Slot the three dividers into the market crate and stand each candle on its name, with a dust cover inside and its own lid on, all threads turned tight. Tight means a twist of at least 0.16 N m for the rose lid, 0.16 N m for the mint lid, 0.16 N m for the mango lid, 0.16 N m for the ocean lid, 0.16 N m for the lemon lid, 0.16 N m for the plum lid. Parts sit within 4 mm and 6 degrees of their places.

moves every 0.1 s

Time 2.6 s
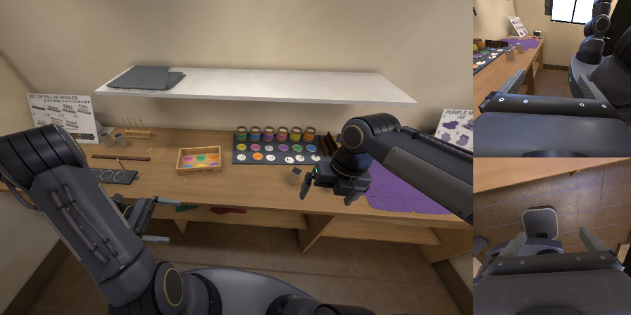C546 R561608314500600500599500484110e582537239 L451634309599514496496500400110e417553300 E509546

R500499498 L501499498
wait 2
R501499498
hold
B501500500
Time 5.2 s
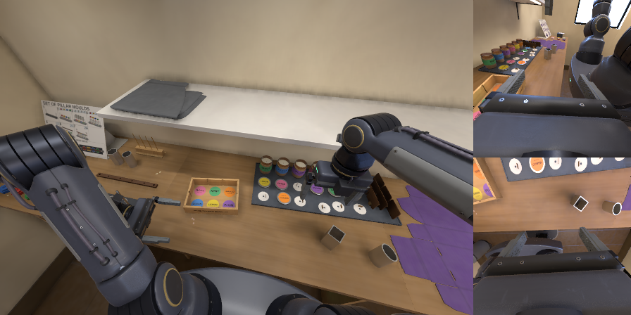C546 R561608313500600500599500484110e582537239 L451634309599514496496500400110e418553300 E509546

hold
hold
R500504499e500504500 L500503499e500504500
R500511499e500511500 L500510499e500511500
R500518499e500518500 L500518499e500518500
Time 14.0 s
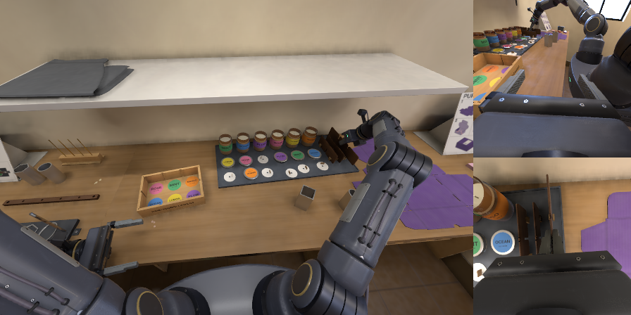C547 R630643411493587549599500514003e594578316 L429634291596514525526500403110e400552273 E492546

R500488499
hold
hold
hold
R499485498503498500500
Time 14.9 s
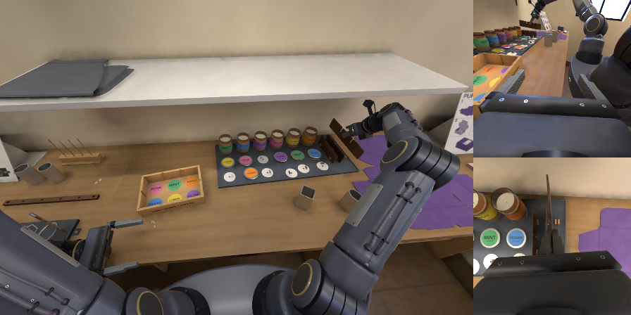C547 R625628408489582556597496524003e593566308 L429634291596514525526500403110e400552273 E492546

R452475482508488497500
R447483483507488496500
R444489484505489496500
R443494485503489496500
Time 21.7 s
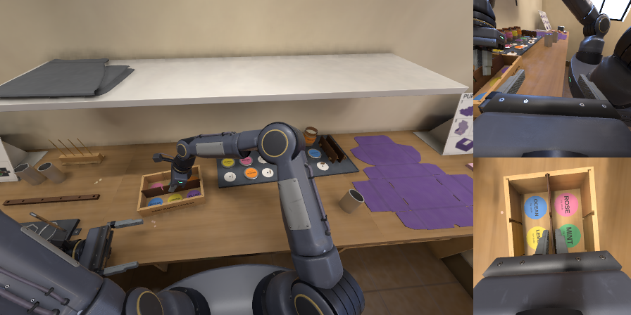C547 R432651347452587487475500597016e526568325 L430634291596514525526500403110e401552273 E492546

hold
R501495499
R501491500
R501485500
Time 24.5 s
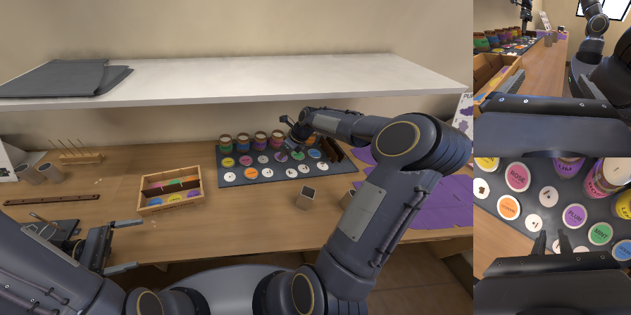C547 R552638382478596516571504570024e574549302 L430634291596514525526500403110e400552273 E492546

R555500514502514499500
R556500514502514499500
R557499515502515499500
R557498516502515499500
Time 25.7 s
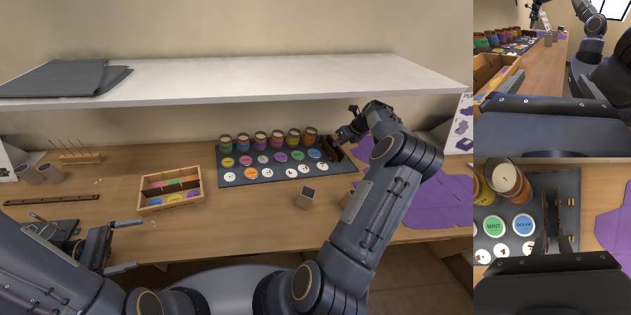C547 R620638402494594533599500517024e589569314 L429634291596514526526500403110e400552272 E492546

R512505503
R501504501
hold
R500499499
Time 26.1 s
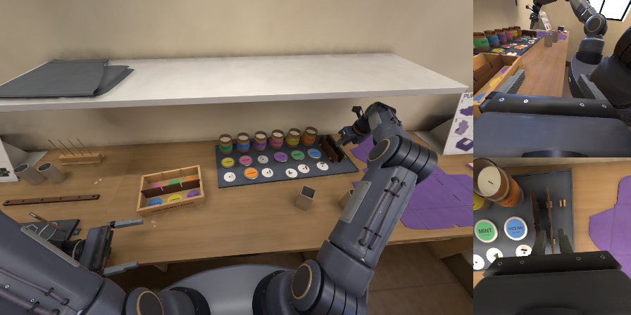C547 R624640403495594534599500514024e591572315 L429634291596514525526500403110e400552273 E492546

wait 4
R499499499
R498499498
hold
hold
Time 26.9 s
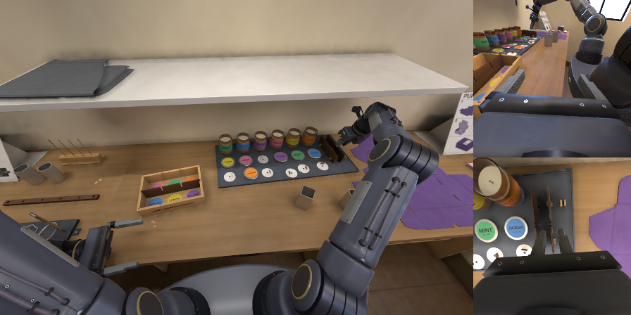C547 R623640403495594534599500514024e591571315 L429634291596514525526500403110e400552273 E492546

hold
R498504499
R497510499
R498518499
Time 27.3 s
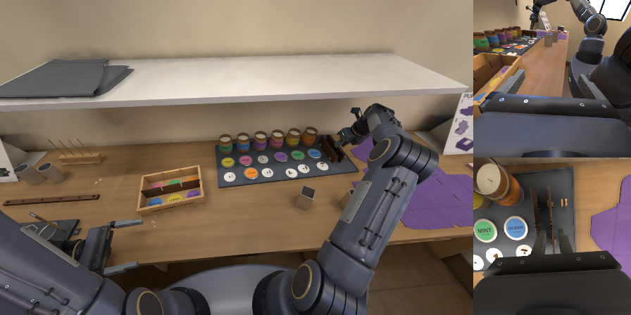C547 R623642403495594534599500514024e591571315 L429634291596514525526500403110e400552273 E492546

R500523499
R500519499
R500509499
hold
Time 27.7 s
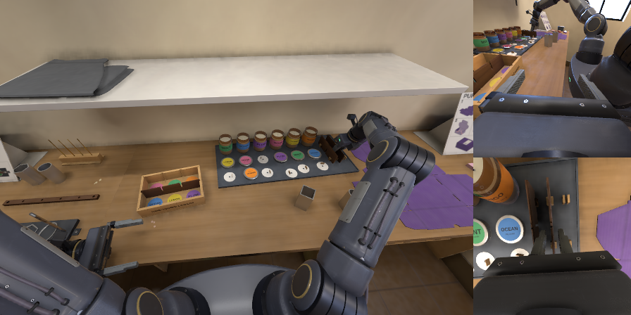C547 R622649403495594534599500514024e591573316 L429634291596514525526500403110e400552272 E492546

R500500499
R500499499500500500476
hold
hold
hold
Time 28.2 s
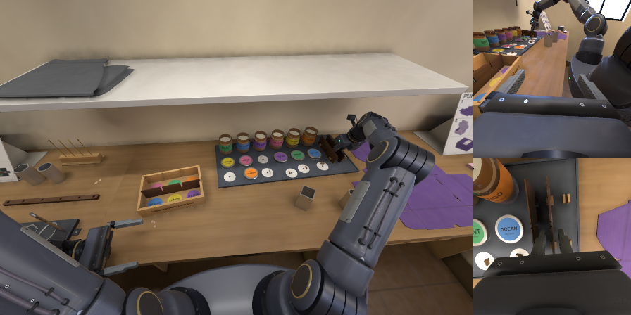C547 R623650403495594534599500514017e591573316 L429634291596514525526500403110e400552273 E492546

hold
hold
R499498499
R499492499
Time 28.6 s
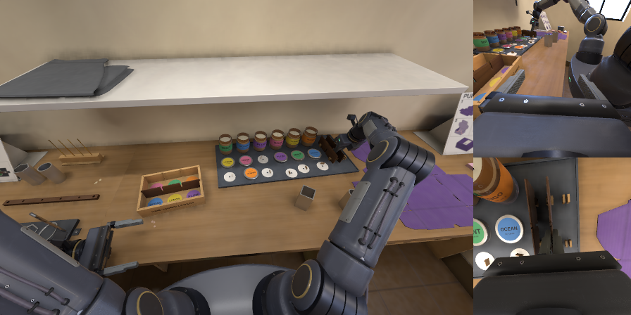C547 R622649403495594534599500514003e591573316 L429634291596514525526500403110e400552272 E492546

R499484499
R500480499
R500481499
R500488499
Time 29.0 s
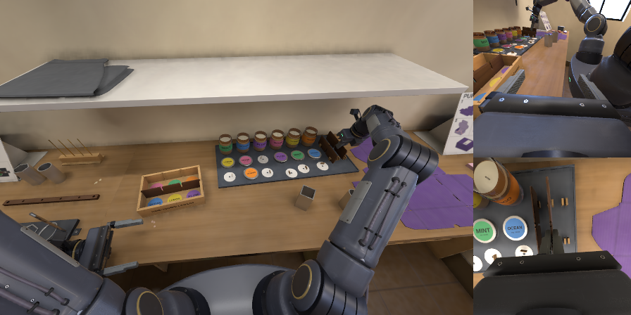C547 R622642403495594534599500514003e591571315 L429634291596514525526500403110e400552273 E492546

hold
hold
R501484496504499501500
R499469491509499501500
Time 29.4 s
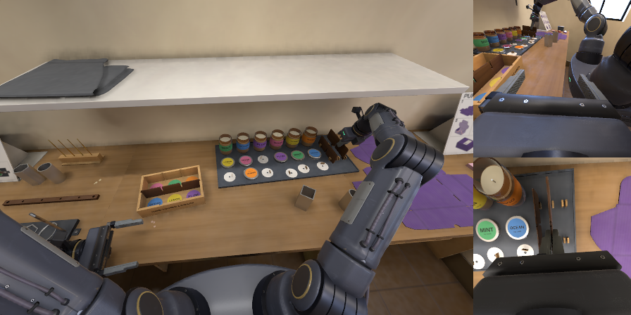C547 R623638402494593537599500515003e591570313 L429634291596514525526500403110e400552272 E492546

R489458485514500501500
R474460482516499501500
R460468484515499501500
R450479486513499501500
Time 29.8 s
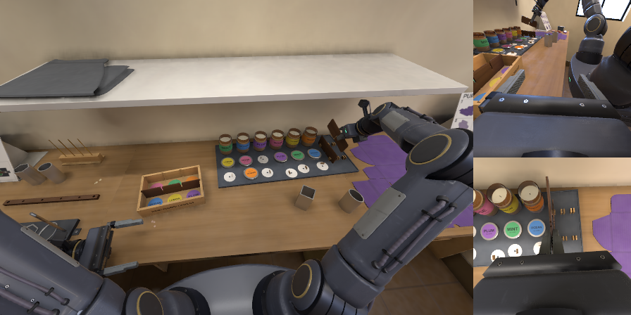C547 R610623396493582557599498515003e588552295 L429634291596514525526500403110e400552273 E492546

R445490489509499501500
R444497490506499501500
R443500489504499501500
R442499488503499500500
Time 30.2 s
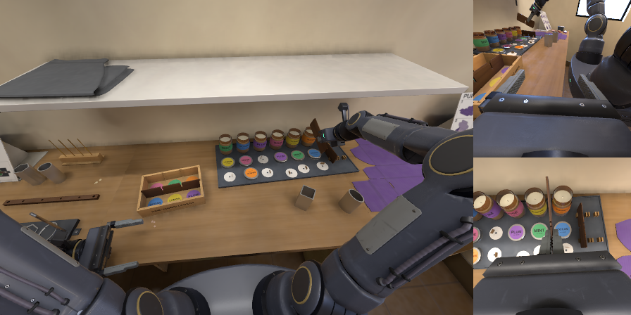C547 R587622392492577564599497516003e582544285 L429634291596514525526500403110e400552273 E492546

R445497487502499500500
R447496486502498500500
R448496485
R449497485501499500500
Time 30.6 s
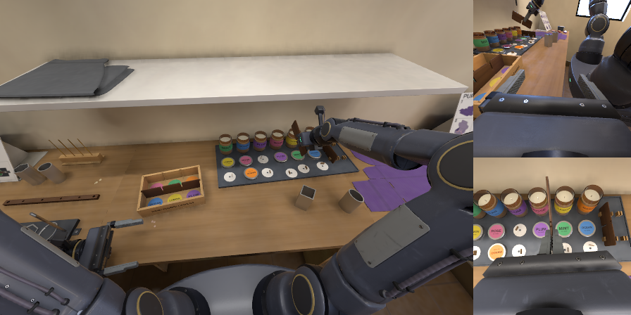C547 R564620386491575565598496518003e575540279 L430634291596514525526500403110e400552273 E492546

R449497484501499500500
R447496483
R448496484501499500500
R449498484
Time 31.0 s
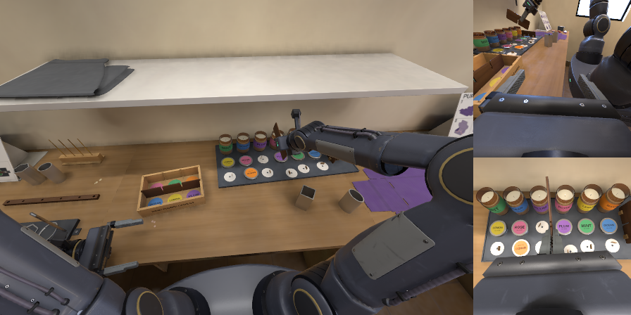C547 R542619379490574566598496519003e570537276 L430634291596514525526500403110e400552273 E492546

R449499483
R450499483500499500500
R450499484
R450500484499499500500
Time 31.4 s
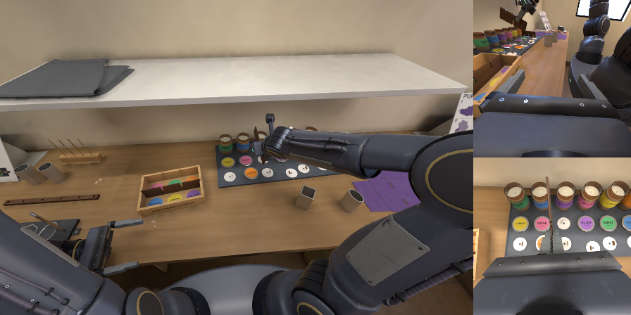C547 R521619372490574566598495520003e564535276 L430634291596514525526500403110e400552273 E492546

R450500483
R450501482498499500500
R449502482498499500500
R448503482498499500500
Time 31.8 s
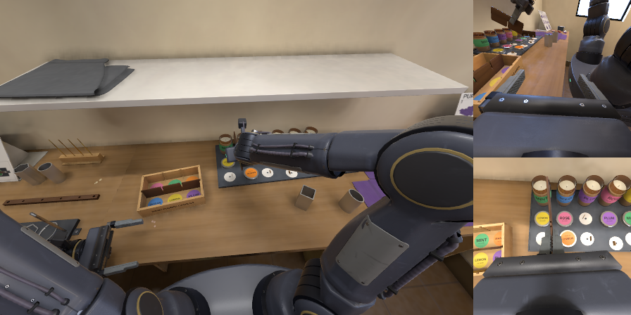C547 R499620365490576564598495522003e554535279 L430634291596514525526500403110e400552273 E492546

R449504482497499500500
R450505482496499500500
R450506482495499500500
R449507481494499499500
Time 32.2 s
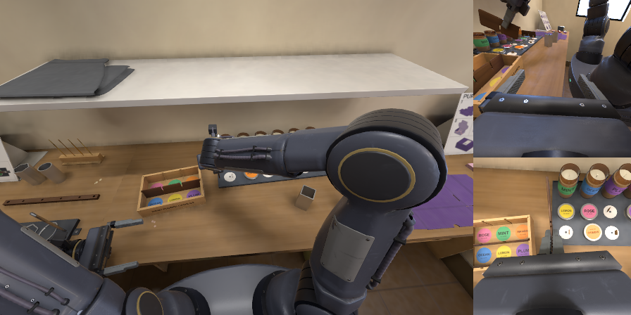C547 R478623358490580559597496523003e541536283 L430634291596514526526500403110e401552273 E492546

R450508481493499499500
R450509481491499499500
R451510481488499500500
R451511480486499500500
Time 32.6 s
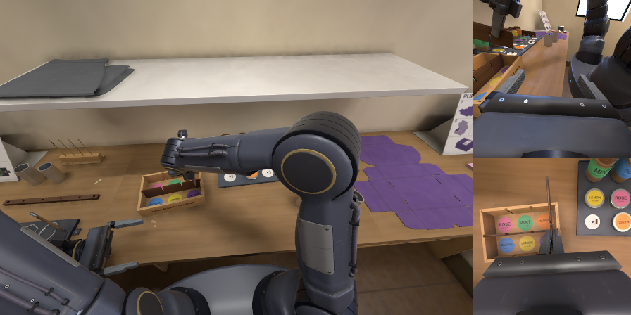C547 R456627350490588546597498524003e526540289 L430634291596514526526500403110e401552273 E492546

R459511483487499499500
R469511486488499499500
R483509492492499500500
R495506497
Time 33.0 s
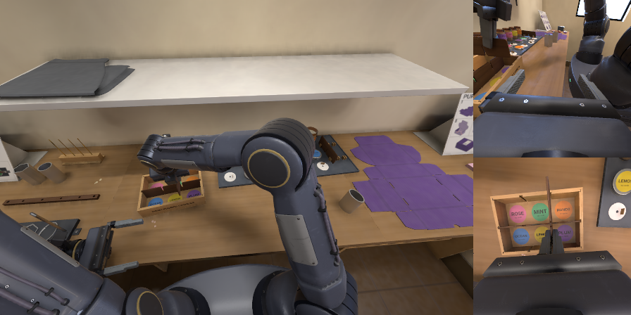C547 R444632345491594533597500526003e516547295 L430634291596514526526500403110e401552273 E492546

R501503499
hold
hold
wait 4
R502499499
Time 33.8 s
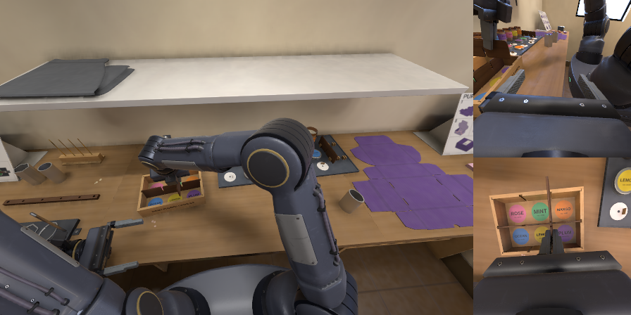C547 R445632345491594533597500526003e516547295 L430634291596514525526500403110e401552273 E492546

hold
hold
hold
R502504500
R502509500501501500500
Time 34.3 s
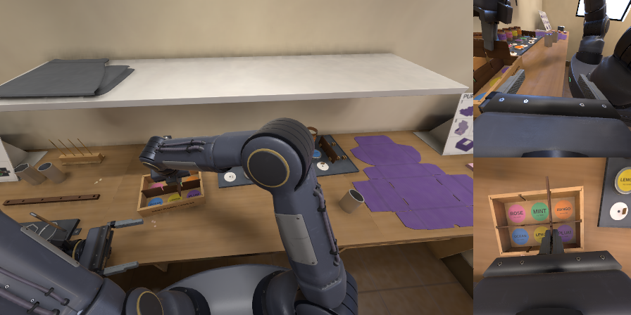C547 R445634345491594533597500526003e516547295 L430634291596514525526500403110e401552273 E492546

R502515500
R501518499500500500500
R501522500
R501524500
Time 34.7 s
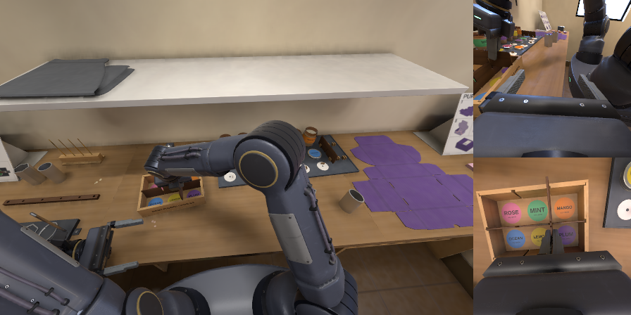C547 R445642345491594533597500525003e513549297 L430634291596514525526500403110e401552273 E492546

R502523499
R502520499
R501515499
R501510499
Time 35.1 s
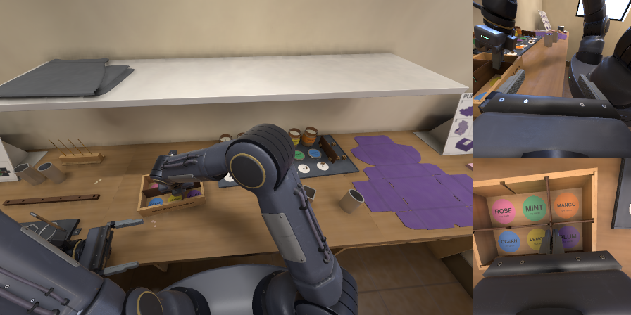C547 R445650345491594533597500525003e510552298 L430634291596514525526500403110e401552273 E492546

R501504499
hold
hold
R501501500500500500513
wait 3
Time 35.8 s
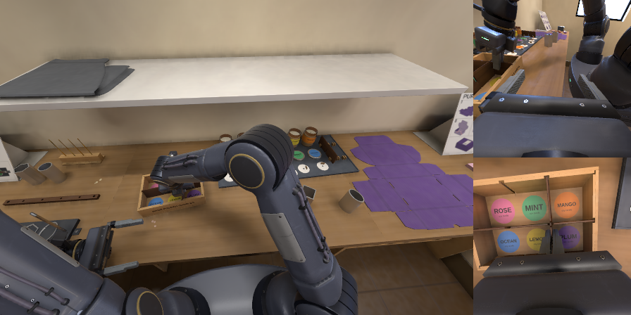C547 R445650345491594533597500525005e510552298 L430634291596514525526500403110e401552273 E492546

hold
R501500499
R501496499
R501491499
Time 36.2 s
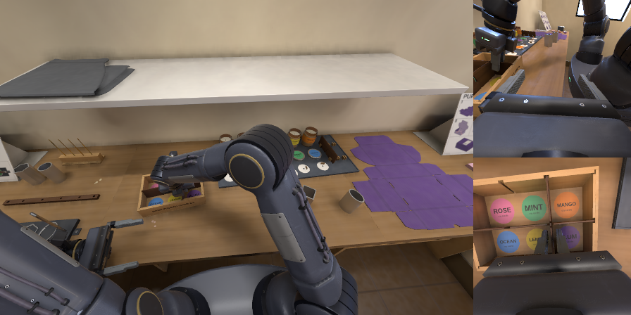C547 R445650345491594533597500525016e510552298 L430634291596514525526500403110e401552273 E492546

R501485499
R501480499
R507477501
R519475505
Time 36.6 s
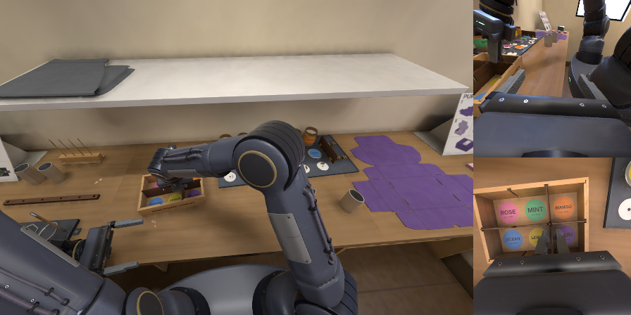C547 R447642346491594533597500525016e513549297 L430634291596514525526500403110e401552273 E492546

R532477510499501500508
R542483512
R548489515499501500500
R552494516498501500500
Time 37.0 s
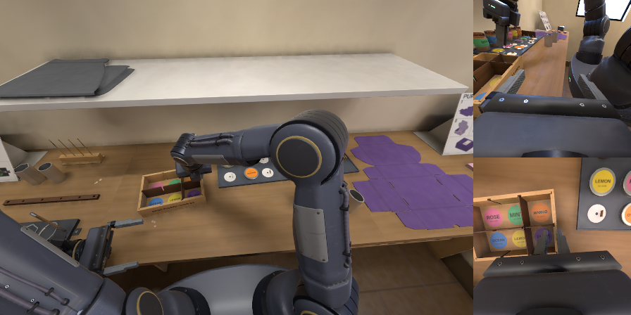C547 R464635352492594532597501524023e527544297 L430634291596514525526500403110e401552273 E492546

R555498516
R556500517498501499500
R555502516
R556503517499501499500
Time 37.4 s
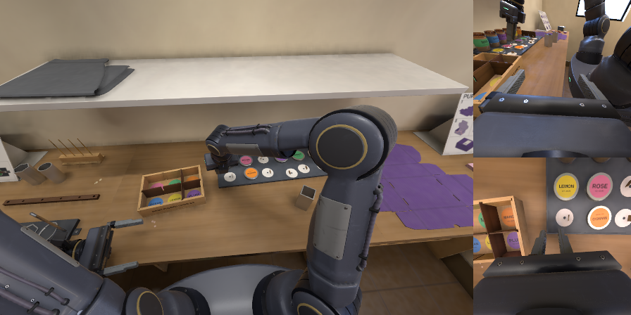C547 R487636359493595529597500523024e542541297 L430634291596514525526500403110e401552273 E492546

R556504517499501500500
R555504517498502500500
R554504516
R555504516498501499500
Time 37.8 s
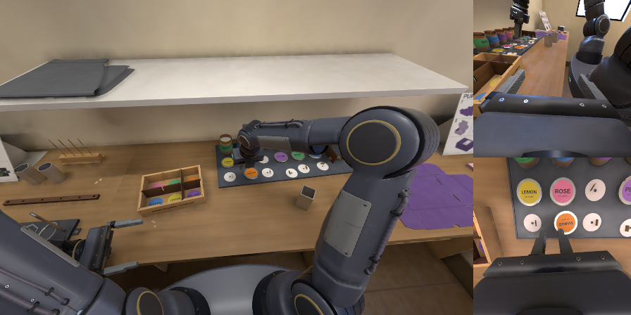C547 R510638367493596527598501521024e554541297 L430634291596514525526500403110e400552273 E492546

R555503516
R555503517499501500500
R555503517499501500500
R555503516498501499500
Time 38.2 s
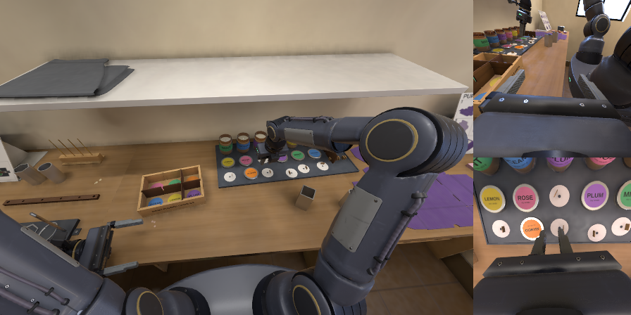C547 R533639374494597525598501520024e563543297 L430634291596514525526500403110e400552273 E492546

R555503516498501499500
R555503516
R554502516499502500500
R554501516499502499500
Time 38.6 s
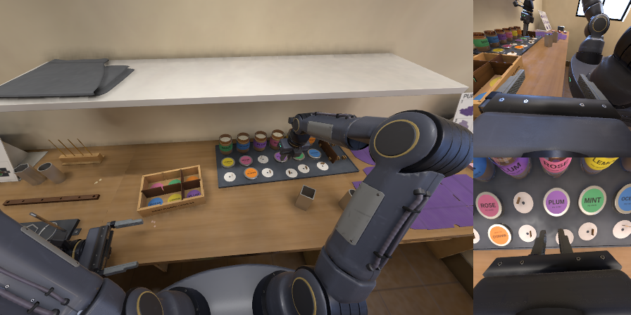C547 R556640381495597523598501518024e570546299 L430634291596514526526500403110e400552273 E492546

R555501517499501499500
R555501517498501499500
R554500517
R554498517499501500500
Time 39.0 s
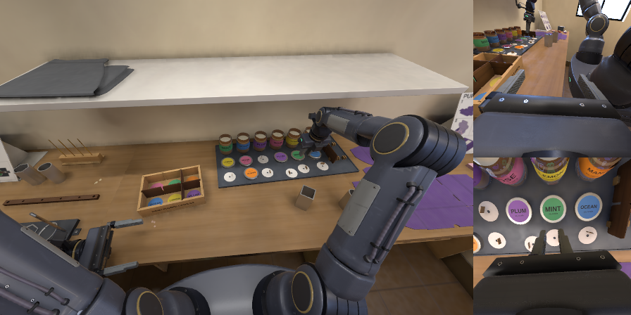C547 R579641389496598520598500517024e576552304 L429634291596514526526500403110e400552273 E492546

R555496517499501500500
R555495517499501499500
R552495517499501499500
R548495516499501499500
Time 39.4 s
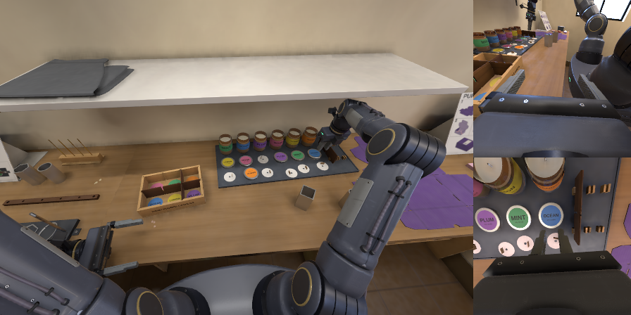C547 R602639397496598518599501516024e583561311 L429634291596514526526500403110e400552273 E492546

R543496514499501499500
R536497512499501499500
R524500508
R511503503
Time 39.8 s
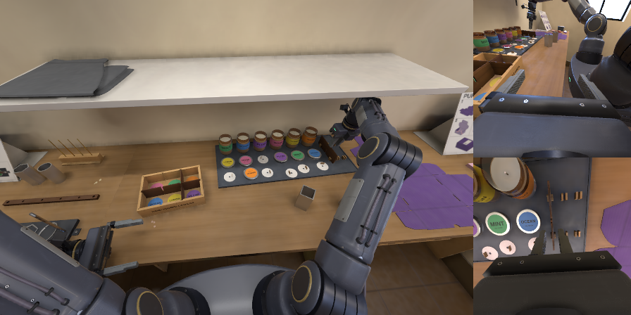C547 R615639401497599517599500515024e587573318 L429634291596514526526500403110e400552272 E492546

R502503500
hold
hold
R500499499
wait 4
R499499499
